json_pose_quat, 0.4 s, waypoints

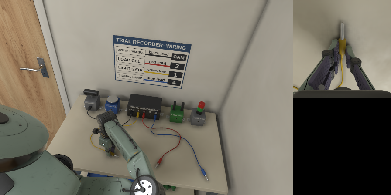R 508 3 19, 1 0 -100, -99 -13 -1, 12. Base. Camera 77 -431 933, 65 37 -66, 54 -84 7
{"arm": {"position": [0.508, 0.003, 0.019], "rotation": [0.003, -0.751, 0.660, -0.002], "gripper": 0.012}, "base": [0.000, 0.000, 0.000]}

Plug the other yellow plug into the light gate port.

{"arm": {"position": [0.532, -0.013, 0.082], "rotation": [-0.001, -0.809, 0.588, -0.001], "gripper": 0.000}}
